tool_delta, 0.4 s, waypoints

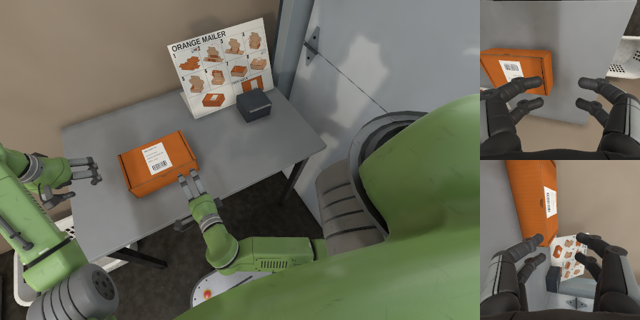R -156 618 288, -48 17 86, -9 -98 15, 50, tips 18 -33 147, 18 33 147, -18 33 146, -18 -33 147. L -433 553 250, 7 97 23, -87 17 -46, 49, tips 18 33 132, 18 -33 132, -18 -33 132, -18 33 132. Base. Camera 1553, 0 86 51, 100 0 0

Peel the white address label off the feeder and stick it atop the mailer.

done
